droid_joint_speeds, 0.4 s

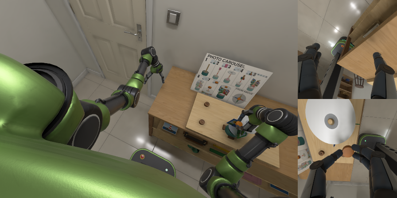R joints 18 7 125 18 -95 160, 495 -317 232, 0 1 -100, -98 -18 0, 21, tips 0 -20 145, 12 18 146, -12 19 146. L joints 9 35 58 34 -92 121, 638 251 97, -30 -2 -95, 53 -84 -15, 126, tips 0 75 145, 12 -74 147, -12 -74 147. Torso joints 662. Base. Camera 94 29 870, 44 22 -87, 44 -90 0

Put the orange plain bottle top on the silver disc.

[0.19, 0.25, -0.38, 0.11, 0.07, -0.18, 0.95, 0.000, 0.000, 0.000, 0.000, 0.000, 0.000, 0.000, 0.000, 0.000, 0.00, 0.00, 0.01, 0.00, 0.00, 0.00, 0.00, 0.000, 0.000, 0.000, 0.000, 0.000, 0.000, 0.000, 0.000, 0.000, 0.000, 0.000, 0.000, 0.000]
